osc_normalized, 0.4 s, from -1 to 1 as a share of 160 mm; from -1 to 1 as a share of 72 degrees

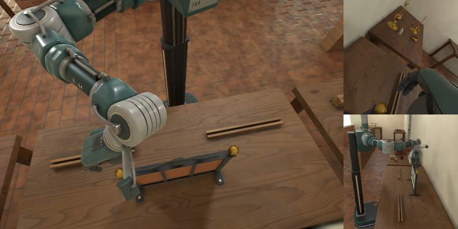R 465 -488 339, 0 0 -100, -39 -92 0, 51, tips 14 14 124, 24 80 125, 6 80 125, -10 41 66, -21 39 60. Base. Camera 639 -394 775, -45 21 -87, 48 88 -3

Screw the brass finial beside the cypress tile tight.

[-0.357, 0.109, 0.153, 0.000, -0.002, 0.197, -0.07, 0.000, 0.000, 0.000, 0.000, 0.000, 0.000, 0.000, 0.000, 0.000, 0.000, 0.000, 0.000, 0.000, 0.000, 0.000, 0.000, 0.000, 0.000]
